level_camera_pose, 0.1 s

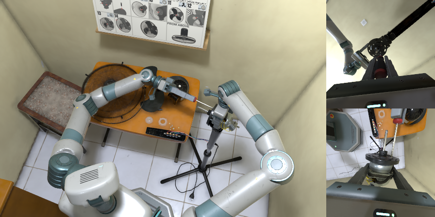R 231 1275 563, 2 100 -1, 52 0 85, 81. L 105 1275 669, 87 -1 -50, 27 86 44, 30. Base. Camera 2259, -3 90 44, 100 3 0
R558819391502600499552500585081 L526819417587499450527586544030 B500500500

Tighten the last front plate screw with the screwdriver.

R558819391502600499551500586071 L527818417587498451546538580020
